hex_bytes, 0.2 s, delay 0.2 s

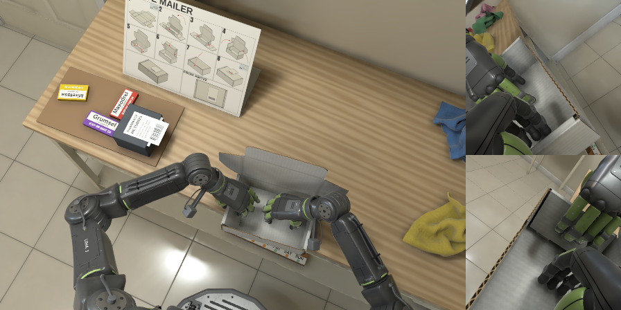R 137 1239 284, -2 100 -8, -95 1 33, 51, tips 15 14 124, 21 79 125, 4 80 125, -13 79 122, -27 82 109. L -1 1213 318, -3 100 2, -93 -4 36, 33, tips 15 -22 124, 21 -68 125, 4 -71 124, -12 -67 121, -28 -105 102. Base. Camera 2058, 0 93 37, 100 0 0

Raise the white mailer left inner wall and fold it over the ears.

80080080080080080069780080080080080080080080080C8008008008008008008148268507F480983BBFE8017EF80080081D7F7800813800800812800800800800800800800
